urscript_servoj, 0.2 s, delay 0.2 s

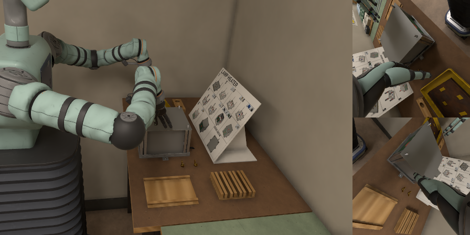R joints 75 44 -61 110 96 -110 36, 471 -105 180, 20 -56 -81, 40 80 -45, 25, tips 46 87 63, 23 120 81, 4 128 86. L joints 41 57 -21 114 98 -118 5, 477 303 179, 21 55 -81, -38 81 45, 57, tips 55 -30 99, 21 -97 101, 5 -102 103. Torso joints 302. Base. Camera 287 -994 708, 22 86 -46, 98 -20 8
servoj([1.3037, 0.7636, -1.0651, 1.9188, 1.6748, -1.9186, 0.6241]) # right
rq_move(177) # right
set_thumb([0.046, 0.087, 0.063]) # right
set_index([0.023, 0.120, 0.081]) # right
set_middle([0.004, 0.128, 0.086]) # right
servoj([0.7158, 0.9962, -0.3726, 1.9829, 1.7070, -2.0533, 0.0869]) # left
rq_move(75) # left
set_thumb([0.055, -0.030, 0.099]) # left
set_index([0.021, -0.097, 0.101]) # left
set_middle([0.005, -0.102, 0.103]) # left
set_torso([0.302])
set_base([0.000, 0.000, 0.0000])

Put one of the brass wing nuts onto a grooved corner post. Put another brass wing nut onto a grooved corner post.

set_index([0.023, 0.121, 0.081]) # right
set_middle([0.004, 0.129, 0.085]) # right
rq_move(0) # left
set_thumb([0.016, 0.011, 0.103]) # left
set_index([0.020, -0.090, 0.104]) # left
set_middle([0.006, -0.089, 0.105]) # left
set_base([0.000, 0.000, -0.0002])
